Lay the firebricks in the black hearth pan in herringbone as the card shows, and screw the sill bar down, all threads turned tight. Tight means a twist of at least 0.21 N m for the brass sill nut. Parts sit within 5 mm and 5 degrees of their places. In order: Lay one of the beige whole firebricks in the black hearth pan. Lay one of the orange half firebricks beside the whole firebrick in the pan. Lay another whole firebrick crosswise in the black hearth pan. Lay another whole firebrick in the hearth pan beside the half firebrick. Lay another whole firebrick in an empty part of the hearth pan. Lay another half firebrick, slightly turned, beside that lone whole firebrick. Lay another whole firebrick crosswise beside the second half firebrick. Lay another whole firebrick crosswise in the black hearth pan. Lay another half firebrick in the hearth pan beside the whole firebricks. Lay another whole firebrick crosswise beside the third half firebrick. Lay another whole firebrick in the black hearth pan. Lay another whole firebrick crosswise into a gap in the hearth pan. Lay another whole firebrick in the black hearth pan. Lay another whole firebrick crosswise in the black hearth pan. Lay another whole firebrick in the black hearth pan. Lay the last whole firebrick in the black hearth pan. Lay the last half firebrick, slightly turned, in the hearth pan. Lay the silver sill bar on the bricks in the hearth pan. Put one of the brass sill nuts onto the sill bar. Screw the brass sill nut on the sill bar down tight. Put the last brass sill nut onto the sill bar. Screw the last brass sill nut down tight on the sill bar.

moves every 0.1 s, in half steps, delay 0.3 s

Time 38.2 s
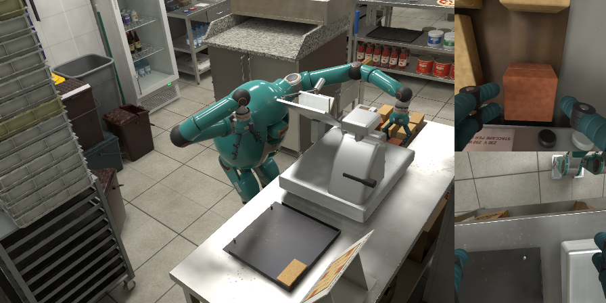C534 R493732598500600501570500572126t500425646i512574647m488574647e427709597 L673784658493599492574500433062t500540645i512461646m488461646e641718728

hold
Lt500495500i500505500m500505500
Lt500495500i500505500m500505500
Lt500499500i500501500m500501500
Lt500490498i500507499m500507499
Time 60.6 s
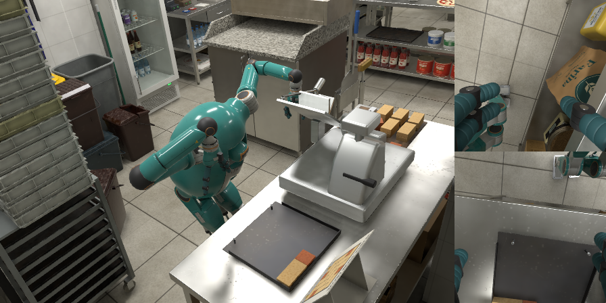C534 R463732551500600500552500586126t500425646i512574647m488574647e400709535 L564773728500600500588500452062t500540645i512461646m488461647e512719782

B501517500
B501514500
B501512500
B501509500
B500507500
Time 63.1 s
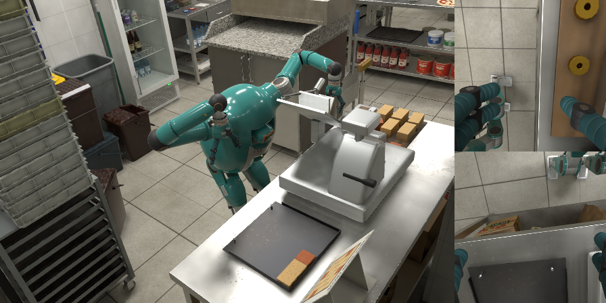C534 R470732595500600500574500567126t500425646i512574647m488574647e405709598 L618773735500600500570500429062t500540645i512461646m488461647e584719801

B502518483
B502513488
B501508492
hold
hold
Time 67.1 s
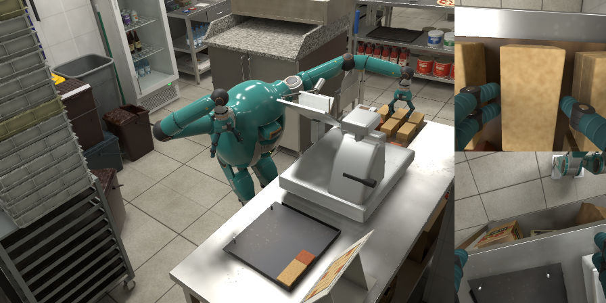C534 R472732604500600501579500561126t500425646i512574647m488574647e407709612 L702785723500600500574500433058t500538645i512463646m488463647e636716756

Lt500493499i500505499m500505499
Lt500482496i500513498m500513498
Lt500472491i500520495m500520495
L500498500t500472491i500520495m500520495
L500480500t500472491i500522495m500522495
L498460502
L482448503500504500500
L460444504500512500500
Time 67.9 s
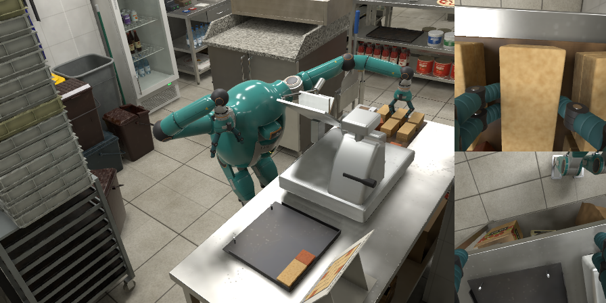C534 R472732604500600501579500561126t500425646i512574647m488574647e407709612 L702785723500600500574500433049t500533645i512466646m488467646e635715756

L427456508500520500500
L401470512500528500500
L387474513500530502500
L383474513500532502500e449510579
L381474513500532502500e450518571
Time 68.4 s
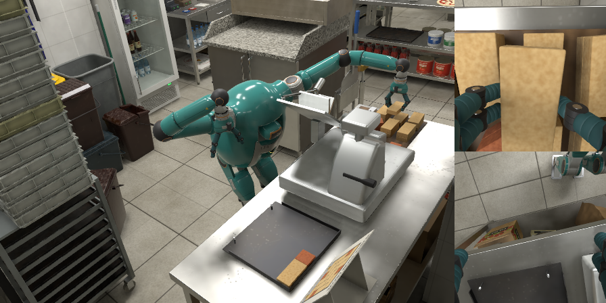C534 R472732604500600501579500561126t500425646i512574647m488574647e407709612 L690772724501600500566500425049t500533645i512467646m488467646e628712771

L381474511500530502500t500474492e450520563
L383472513500530502500e453516553
L383470513500530502500e453518549
L385472513500528502500e458520540
L393474512502526504500
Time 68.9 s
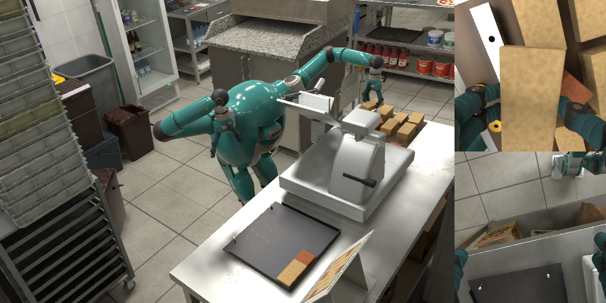C534 R472732604500600501579500561126t500425646i512574647m488574647e407709612 L658765728501600500542499409049t500533645i512467646m488467646e614716790

L417478509502522504500
L443484507500514502500e475494515
L470490502500508502500e483488509
hold
hold
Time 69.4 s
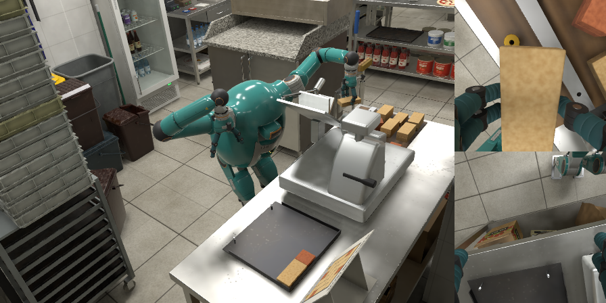C534 R472732604500600501579500561126t500425646i512574647m488574647e407709612 L631759731501600500520500402049t500533645i512467646m488467646e604719799

hold
hold
B499497502
B498493506
B497488510
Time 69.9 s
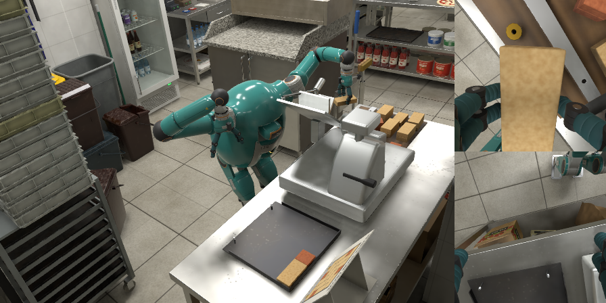C534 R472732604500600501579500561126t500425646i512574647m488574647e407709612 L629758731500600500517500402049t500533645i512467646m488467646e603718799

B496483515
B495478519
B495473522
B494470524
B493467527
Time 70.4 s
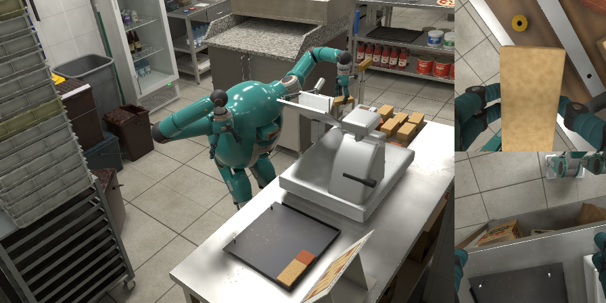C534 R470732600500600500577500564126t500425646i512574647m488574647e405709605 L622758733500600500521500402049t500533645i512467646m488467646e592718800

B492466529
B492465530
B493464530
B493464530
B493465529
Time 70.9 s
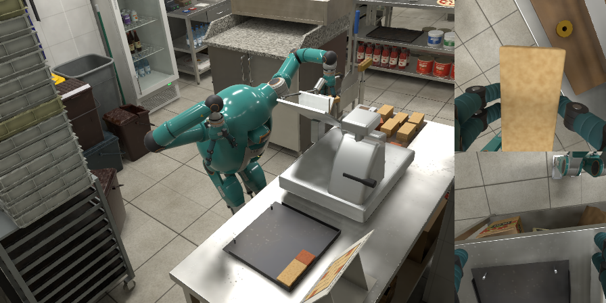C534 R465732589500600501570500571126t500425646i512574647m488574647e400709587 L603758737500600500531500405049t500533645i512467646m488467646e566718801

B493467527
B493470525
B494474522
B495478519
B496482515
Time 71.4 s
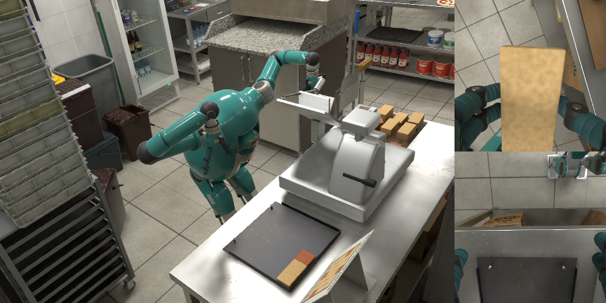C534 R462732577500600501562500579126t500425646i512574647m488574647e397709567 L582758739500600500541500409049t500533645i512467646m488467646e539718798

B497487511
B498492507
hold
B500498500
B500496500
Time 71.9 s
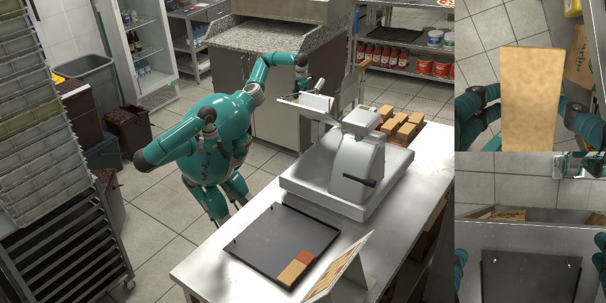C534 R460732570500600501557500582126t500425646i512574647m488574647e397709558 L571758739500600500547500412049t500533645i512467646m488467646e526718796

B500493500
B500490500
B500487500
B500485500
B500482500
